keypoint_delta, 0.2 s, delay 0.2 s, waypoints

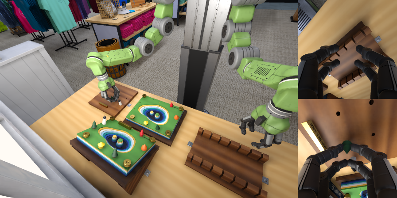R -278 571 583, 12 98 -13, 74 0 68, 9, tips 19 -13 145, 18 12 146, -18 6 143, -18 -6 143. L 346 491 250, 0 100 0, 26 0 -97, 34, tips 18 25 147, 18 -25 147, -18 -24 146, -18 24 146. Base. Camera 622, -7 71 70, 100 10 0

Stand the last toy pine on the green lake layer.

R500490500506500506493499494t500511495i500482492m500489495r500511495 L500500500498500505501499496t500500500i500501500m500500500r500500500 B500500500
